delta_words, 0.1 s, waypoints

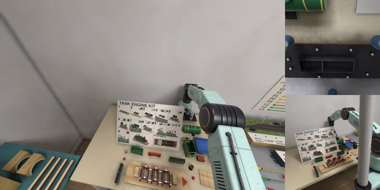R 314 649 552, 0 100 0, -79 0 62, 128, tips 0 -72 147, 62 36 147, -63 36 146. Base. Camera 716, 0 63 78, 100 0 0

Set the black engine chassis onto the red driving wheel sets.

R left 4 down 27 open 1t500500500i500500500m500500500 B500500500
